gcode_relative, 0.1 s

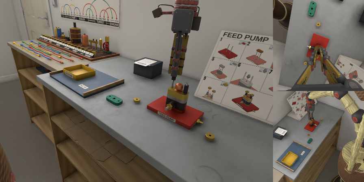R 682 68 1016, 0 0 -100, 74 67 0, 10. Camera 312 -327 1194, 45 77 -45, 88 -48 6

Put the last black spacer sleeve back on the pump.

G91 G1 X-0.7 Y3.0 Z-1.2 A0.0 B0.0 C0.0 S0.2
